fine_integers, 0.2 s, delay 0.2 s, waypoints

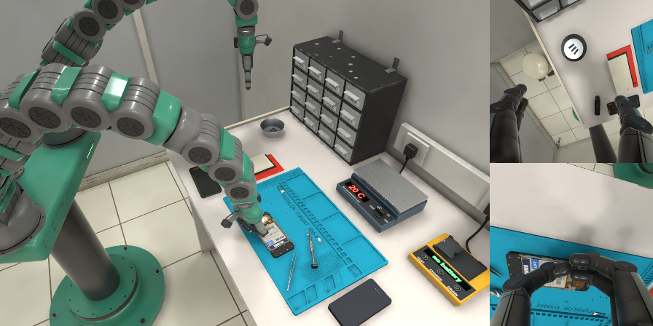R 711 -213 26, 11 9 -99, -64 77 0, 0, tips 0 -8 129, 12 6 130, -12 5 130. L 735 284 257, 0 0 -100, -5 -100 0, 126, tips 0 75 145, 12 -74 147, -12 -74 147. Camera 694 -786 819, 1 73 -68, 100 -5 -4
71146,-21302,2563,-10177,28283,731,0,0,-820,12915,1151,580,13036,-1152,546,13029,73518,28413,25692,-31405,816,13,12610,0,7515,14544,1152,-7410,14652,-1151,-7410,14652

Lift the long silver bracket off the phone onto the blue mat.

71194,-21305,3045,-10146,28227,713,58,0,-717,12839,1151,525,13023,-1151,345,12937,73516,28439,25703,-31405,816,10,12610,0,7516,14543,1151,-7410,14652,-1152,-7410,14652
